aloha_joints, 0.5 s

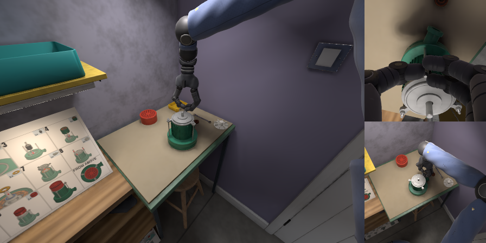R joints 134 22 -135 101 -57 42 -76, 754 -125 158, -12 5 -99, -51 -86 2, 0, tips 0 -12 158, 15 5 157, -15 13 161. Torso joints 526. Base. Head -8 36. Camera 143 -16 537, 80 -12 -60, -15 -99 0
[2.344, 0.378, -2.349, 1.760, -0.997, 0.741, -1.320, 0.00, 0.000, -0.012, 0.158, 0.015, 0.005, 0.157, -0.015, 0.013, 0.161, 0.526, 0.000, 0.000, 0.000, -0.147, 0.632]

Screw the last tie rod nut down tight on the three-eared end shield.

[2.272, 0.441, -2.217, 1.760, -1.151, 0.687, -0.365, 0.00, 0.000, -0.006, 0.155, 0.015, 0.005, 0.157, -0.015, 0.004, 0.156, 0.526, 0.000, 0.000, 0.000, -0.145, 0.632]
